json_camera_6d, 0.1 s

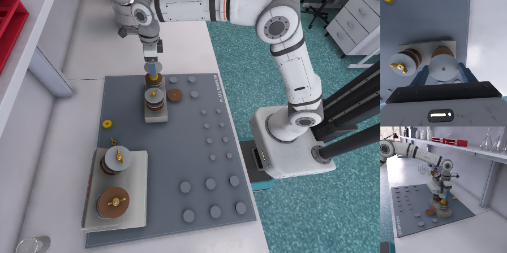R -156 -253 712, -10 45 89, -13 -89 43, 75. Base. Camera 710, 10 -45 -89
{"arm": {"position": [-0.156, -0.253, 0.712], "rotation": [-0.987, 0.072, -0.144, -0.128, -0.892, 0.433], "gripper": 0.075}, "base": [0.000, 0.000, 0.000]}

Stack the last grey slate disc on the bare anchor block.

{"arm": {"position": [-0.158, -0.251, 0.712], "rotation": [-0.987, 0.069, -0.147, -0.128, -0.892, 0.434], "gripper": 0.064}, "base": [0.000, 0.000, 0.000]}
